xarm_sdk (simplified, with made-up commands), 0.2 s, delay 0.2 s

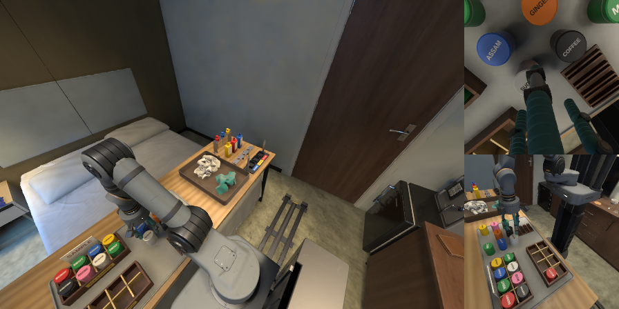R 526 80 133, 0 1 -100, 2 -100 -1, 68. Base. Camera -8 101 910, 46 -61 -65, -79 -61 0
arm.set_servo_cartesian([526.0, 80.0, 132.6, -179.7, -0.2, 1.3])
arm.set_gripper_position(452)
base.move(0.0, 0.0, 0.0)

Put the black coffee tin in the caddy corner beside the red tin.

arm.set_servo_cartesian([538.9, 5.3, 116.7, -180.2, 0.0, -0.6])
base.move(0.0, 0.2, 0.0)
